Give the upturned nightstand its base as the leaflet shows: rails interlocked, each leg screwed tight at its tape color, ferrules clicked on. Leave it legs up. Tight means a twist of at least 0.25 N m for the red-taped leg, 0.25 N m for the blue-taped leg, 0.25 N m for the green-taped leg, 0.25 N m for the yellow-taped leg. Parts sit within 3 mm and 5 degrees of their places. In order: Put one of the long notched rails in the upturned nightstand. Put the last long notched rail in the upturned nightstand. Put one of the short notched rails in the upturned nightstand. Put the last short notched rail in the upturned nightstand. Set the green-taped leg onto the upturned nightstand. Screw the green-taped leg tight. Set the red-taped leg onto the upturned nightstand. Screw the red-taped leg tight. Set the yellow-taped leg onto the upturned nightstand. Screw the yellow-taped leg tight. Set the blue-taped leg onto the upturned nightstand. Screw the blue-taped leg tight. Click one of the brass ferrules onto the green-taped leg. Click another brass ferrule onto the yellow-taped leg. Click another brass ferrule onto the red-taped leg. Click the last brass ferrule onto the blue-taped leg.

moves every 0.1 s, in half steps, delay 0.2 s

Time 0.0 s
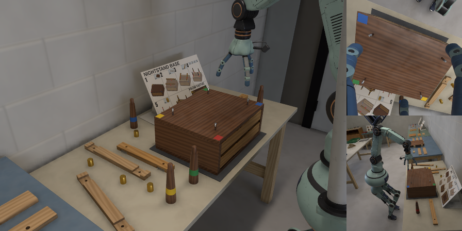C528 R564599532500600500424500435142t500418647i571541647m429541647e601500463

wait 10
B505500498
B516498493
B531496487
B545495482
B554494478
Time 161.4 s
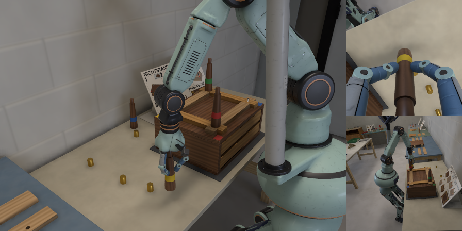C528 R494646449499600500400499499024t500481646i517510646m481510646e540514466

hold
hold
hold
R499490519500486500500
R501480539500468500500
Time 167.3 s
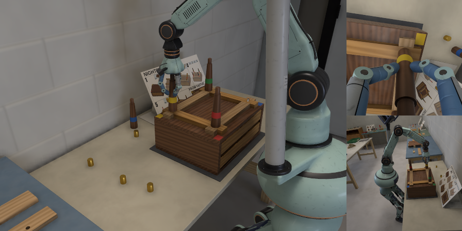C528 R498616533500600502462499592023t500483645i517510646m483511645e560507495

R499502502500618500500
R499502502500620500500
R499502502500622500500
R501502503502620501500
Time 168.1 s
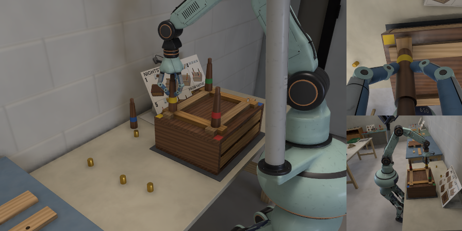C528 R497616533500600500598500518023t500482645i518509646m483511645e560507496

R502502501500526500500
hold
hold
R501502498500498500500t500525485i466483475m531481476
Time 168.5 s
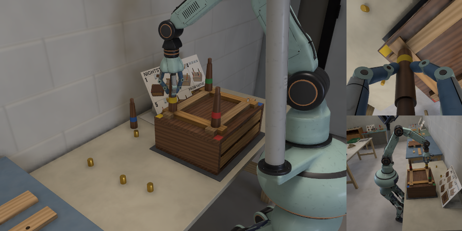C528 R497616533500600499594500465023t500482645i517509646m483511645e560507496

R501502498500496500500t500509496i487493494m512493494
R500502500500488500500t500499500i501500500m499500500
R500502500500476500500t500497500i502501500m498502500
R501502498500438500500t500496500i504502500m497503500
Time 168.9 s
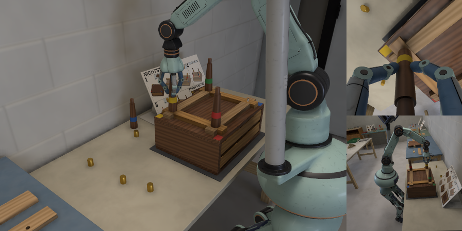C528 R497616533500600499594500466024t500481646i518510646m482511646e560507496

R501502498500400500500t500492500i506504500m494504500
R499500497500384500500t500491500i507504500
R499498497500380500500t500494501i504503501m497501501
R500498500500378500500t500498501
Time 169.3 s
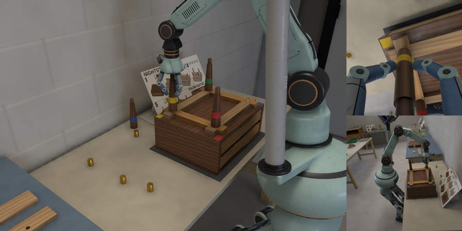C528 R497617533500600500598500519036t500475646i522513646m477514646e560507496

R502500501500380500500
R502500501500380500500
R500498500499380502500
R500500500499380502500
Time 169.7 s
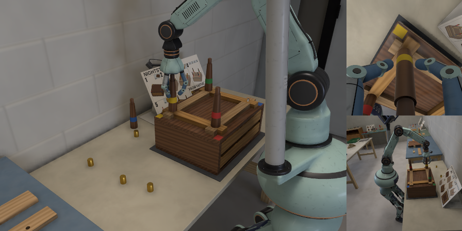C528 R498617533501600501546499589042t500471647i526515647m475514647e560507496

R502500501500378500500
R502500501501382498500
R500500500500382500500
R500500500500380500500
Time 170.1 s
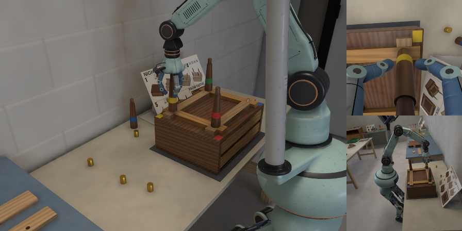C528 R498616533500600501459499591042t500471647i525515647m475514647e561507496

R500500500500380500500
R500500500501378498500
R500502500501378498500
R500502500498380499500
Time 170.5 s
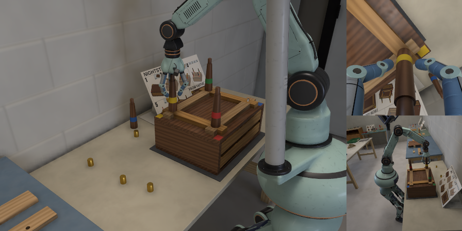C528 R498616533499600501403499525042t500471647i525515647m475514647e561506496

R502500501498380499500
R502500501500380500500
R500500500500380500500
R498500499501378498500
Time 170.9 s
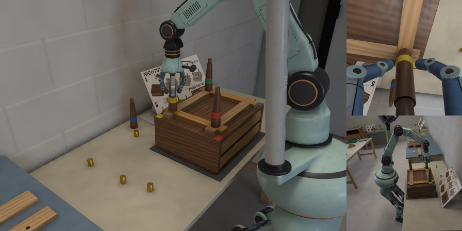C528 R498617533499600500420499440042t500471647i525515647m475514647e561507496

R499500502500378500500
R499500502500380500500
R500500500500380500500
R498498499500382500500
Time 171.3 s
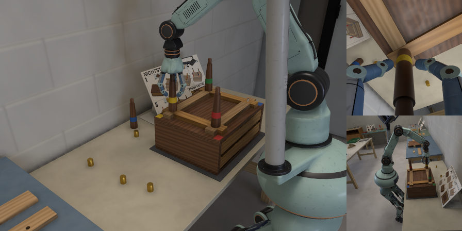C528 R498617533499600500498500400042t500471647i525515647m475514647e560507496

R498498499500388500500
R500500500502430501500
R500502500502474501500
R500500500
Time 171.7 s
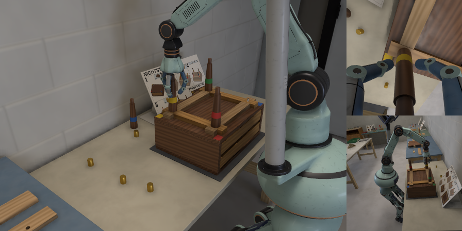C528 R497616533500600500572500430042t500471647i525515647m475514647e560507496

hold
Rt500505500i495497500m504497500
hold
Rt500506500i495497500m504497500
R500500500500502500500t500506500i495497500m505498500
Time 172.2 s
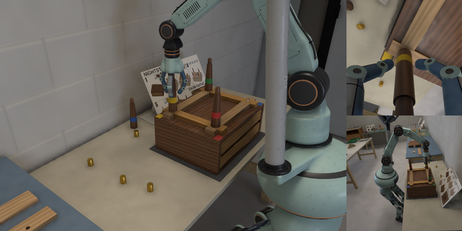C528 R497616533499600501575501434041t500472647i525515647m476514647e560507496

Rt500505500i495497500m505498500
R500500500500502500500t500506500i495497500m505498500
R500500500498506499500t500507497i491494496m508495496
R500500500498516499500t500521489i474485483m525485484
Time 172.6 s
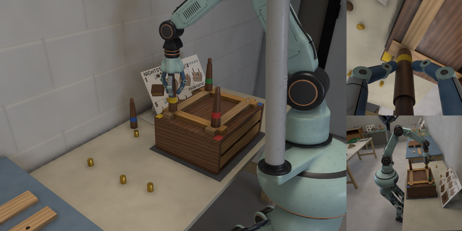C528 R497616533499600501575501434028t500479647i519511647m481511647e560507496

R502502501500532500500t500533478i461478466m538478467
R502500501502566501500t500535475i458477460m540476462
R503500499500600500500i459477462
R501498498500616500500t500534477m540477464
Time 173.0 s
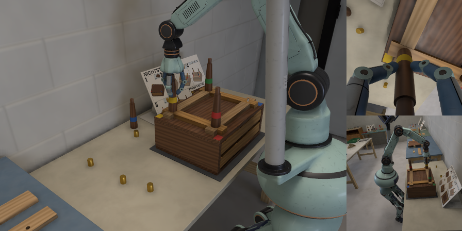C528 R497617533500600500566500425024t500481646i518510647m483510646e560507496

R501498498500620500500t500533477
R501498498500620500500
R501498498500620500500
R501498498500618500500
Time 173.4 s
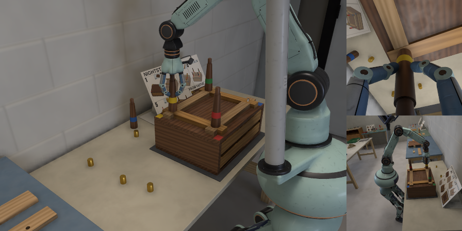C528 R497617533499600500492500400023t500482646i517510646m483510646e560507496

R501498498502618501500
R501498498502620501500
R501498498500618500500
R500498500499618502500
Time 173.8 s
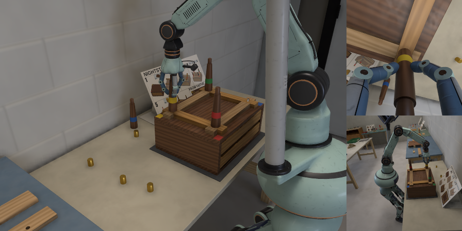C528 R498617533499600501417500444023t500482646i517510646m483510646e561507496

R500498500499620502500
R500498500500620500500
R500498500500618500500
R500498500500620500500
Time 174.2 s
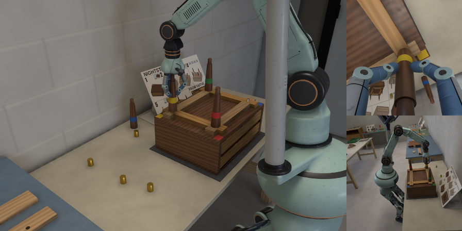C528 R498617533499600501404499529023t500482646i517510646m483510646e561507496

R500498500500620500500
R500498500500620500500
R500498500500618500500
R500498500500620500500
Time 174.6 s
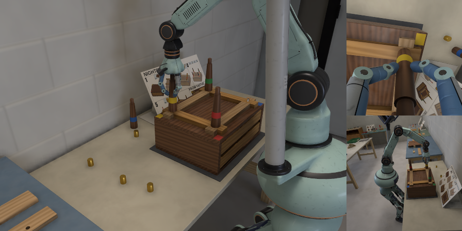C528 R498617533500600501462499592023t500482646i517510646m483510646e560507496

R502498501500620500500
R502498501502618501500i458478462m539476463
R502498501502618501500
R502498501500620500500
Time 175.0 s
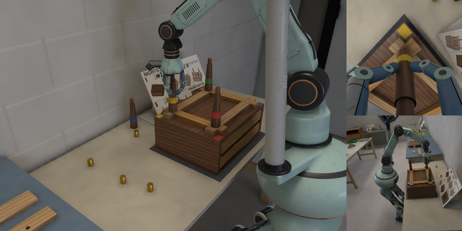C528 R497617533500600500548500588023t500482646i518510646m483510646e560507496

R502498501500620500500
R503498499500618500500
R503498499500610500500
R503498499500570500500
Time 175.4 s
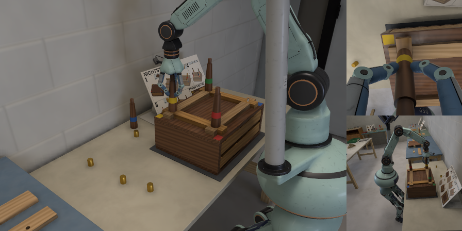C528 R497617533500600500598500518023t500482646i517510646m483510646e560507496

R503498499502526501500
hold
R501498498500500500500
hold
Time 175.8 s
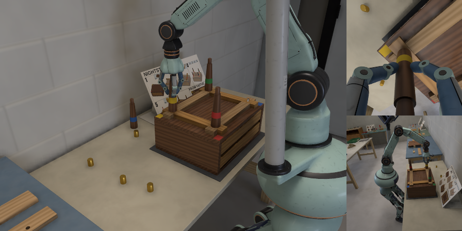C528 R497617533500600500594500466023t500481646i517510646m482510646e560507496

Rt500526484i466482474m533481475
R503498499500498500500t500509496i487493494m513493494
R503498499500496500500t500499500i501500500m499500500
R501498498500490500500t500497500i502502500m498502500
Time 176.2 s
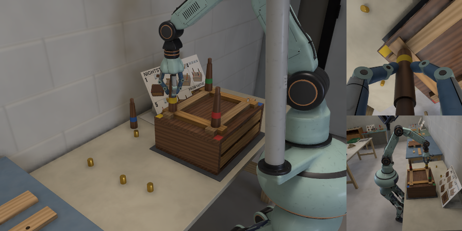C528 R497617533500600500594500466023t500481646i517510646m482510646e560507496

R500500500500476500500t500496500i504503500m496503500
R500500500500438500500t500493500i507504500m494505500
R500500500500402500500t500493500
R501500498500384500500t500496500i504502500m497502500
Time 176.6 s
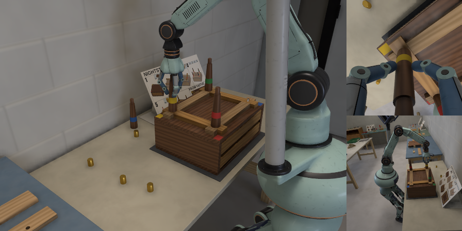C528 R498617533500600500598500480031t500477646i520512647m479511646e560507496

R500500500500380500500
R500500500500380500500
R500500500500380500500
R500500500500380500500
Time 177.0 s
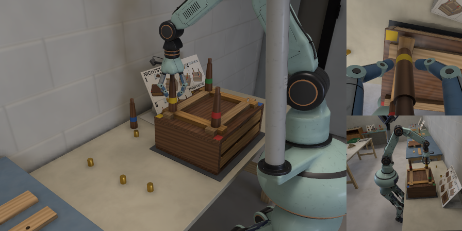C528 R498617533500600501579500561042t500471646i525515647m475514646e560507496

R500500500500378500500
R501500498501378498500
R501500498501380498500
R500500500498380499500
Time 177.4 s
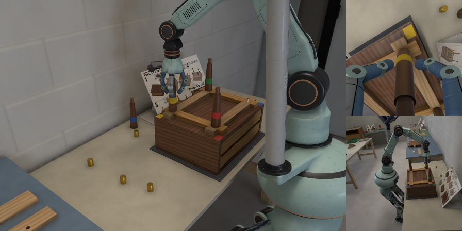C528 R498617533499600501502499600042t500471646i525515647m475514646e560507496

R500500500498380499500
R502500501500380500500
R500500500500380500500
R500500500500382500500
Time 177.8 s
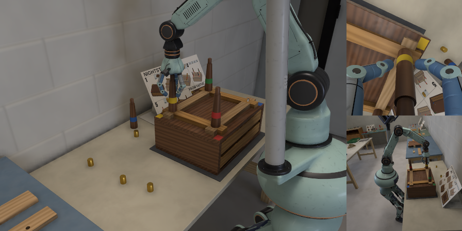C528 R498617533499600501422499563042t500471646i525515647m475514646e561507496

R499502502501380498500
R501500503501380498500
R500500500500380500500
R500500500500378500500
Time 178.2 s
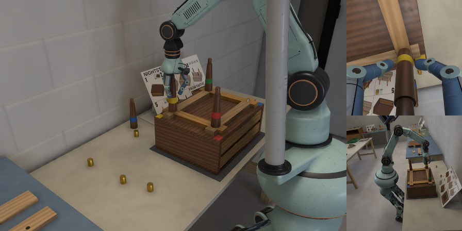C528 R498617533499600501402499480042t500471646i525515647m475514646e561507496

R500500500500378500500
R500500500501382498500
R500500500501380498500
R500500500500380500500
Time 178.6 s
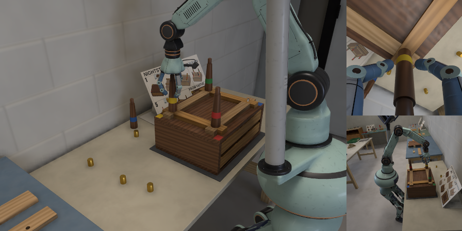C528 R498617533499600500455500411042t500471646i525515647m475514646e561507496

R500500500500378500500
R500500500500378500500
R498500499500386500500
R500500500500430500500
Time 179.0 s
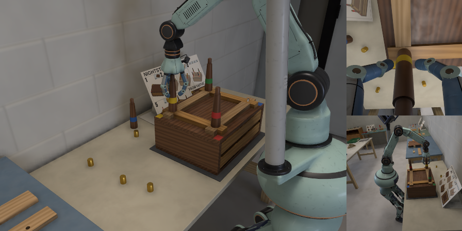C528 R498617533499600500542501409042t500471646i525515647m475514646e561507496

R500500500500476500500
hold
hold
Rt500504500i495497500m504498500
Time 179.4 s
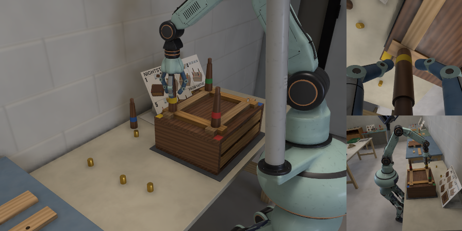C528 R498617533499600500576500435042t500471646i525515647m475514646e560507496

hold
R500500500500502500500t500504500
Rt500504500i495497500m504498500
R500500500500502500500t500504500i495497500m504498500
R500500500500504500500t500504500m504498500
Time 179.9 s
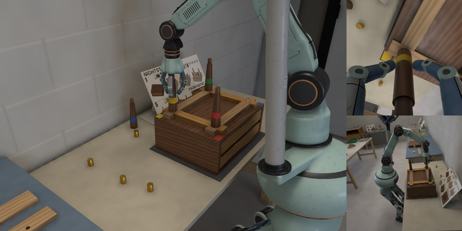C528 R498617533499600500576500435033t500475646i521512647m478513646e560507496

R500500500500516500500t500499500i499500499m504498500
R500500500500532500500t500507497i490494495m509495496
R500500500500568500500t500521489i473485482m525485483
R499500502500600500500t500527485i467481476m530481477
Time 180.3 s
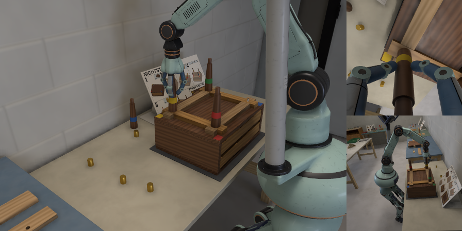C528 R498617533499600500572500430028t500478647i519510647m481511647e560507496

R499500502500616500500t500527485i467482475m530480476
R502498501500620500500t500529482i464480470m533478472
R502498501500620500500t500532480i461478466m536476468
R502498501500618500500t500533478i460477463m537475464
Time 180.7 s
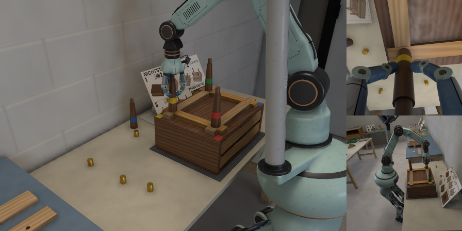C528 R498617533499600500515500401024t500480645i517509646m484512646e560507496

R502498501500620500500m537474465
R502498501500618500500
R502498501500618500500
R502498501500620500500
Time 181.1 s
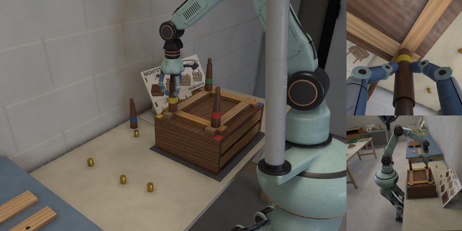C528 R498617533499600500432500427023t500480645i517509646m484512645e560507496

R502498501500620500500
R502498501500620500500
R503498499500620500500
R503498499500618500500i459478464m536473465
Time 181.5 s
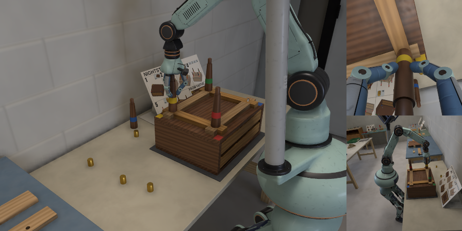C528 R497617533499600501400499506023t500480645i517509646m484512645e560507496

R503498499500618500500
R503498499500620500500
R503498499500618500500
R503498499500618500500
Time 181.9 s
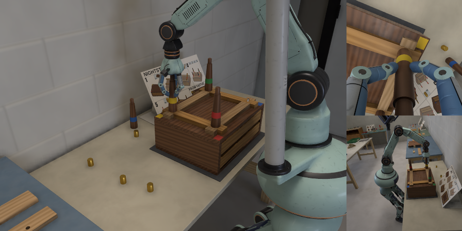C528 R497617533499600501442499582023t500480645i517509646m484512645e560507496

R501498498500618500500i459479464m535472465
R501498498500618500500
R501498498500618500500
R501498498500620500500
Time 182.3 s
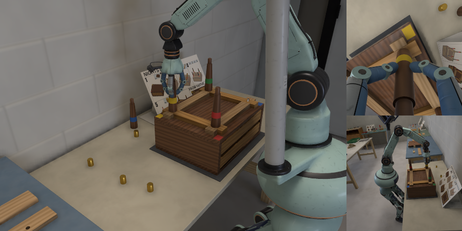C528 R497617533500600501527499596023t500480645i517509646m484512645e560507496

R501498498500620500500
R501498498500618500500
R501498498500620500500
R501498498500612500500
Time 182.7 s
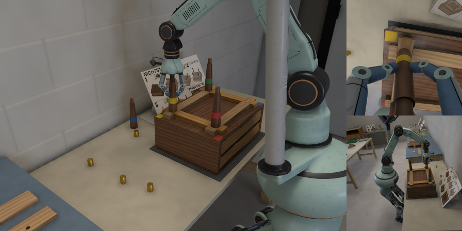C528 R497617533500600500592500540023t500480645i516509646m484511645e560507496

R501498498500570500500m536472464
R501498498500526500500
hold
hold
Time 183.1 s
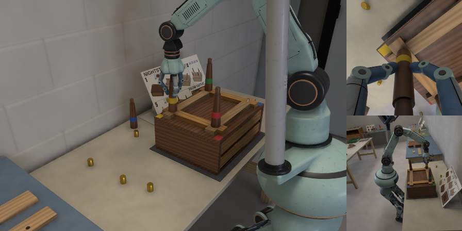C528 R498617533500600500595500468023t500480645i516509646m484511645e560507496

R498498499500498500500t500526486i467483476m531479476
R498498499500496500500t500509496i487493494m511491494
R500498500500490500500t500499500i501500500m499500500
R500498500500478500500t500497500i502501500m497501500
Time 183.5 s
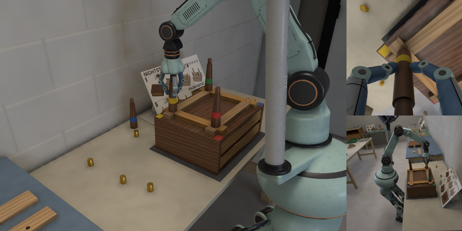C528 R498617533500600500594500466023t500480645i516510646m483511645e560507496

R498500499500440500500t500496500i504502500m496502500
R498500499500402500500t500493500i507503500m494503500
R500500500500384500500t500494501i508504500
R501500498500380500500t500497501i505503500
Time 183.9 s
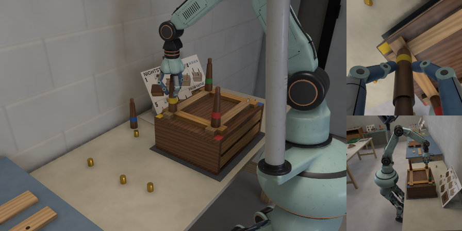C528 R498617533500600500599500489030t500477646i519512646m480512646e560507496

R501500498500380500500i502501500
R500500500500380500500
R500500500500378500500
R500500500500380500500
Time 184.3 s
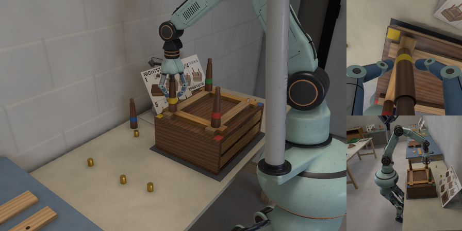C528 R498617533500600501572500569042t500471647i525515646m475514646e560507496

R502500501498380499500
R502500501499380497500
R500500500500380500500
R501500498500380500500
